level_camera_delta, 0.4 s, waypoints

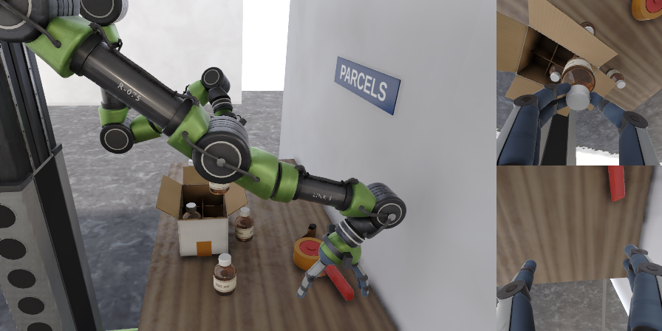R 209 582 569, 0 100 0, 99 0 13, 126, tips 0 -75 146, 12 74 147, -12 74 147. L -79 431 945, -11 98 -16, 55 -7 -83, 25, tips 0 21 144, 12 -20 146, -12 -21 147. Base. Camera 744, 1 43 90, 100 -3 0

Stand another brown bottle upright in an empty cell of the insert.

R500500500 L474542536500493500485t500481493i500516495m500517494 B500500500
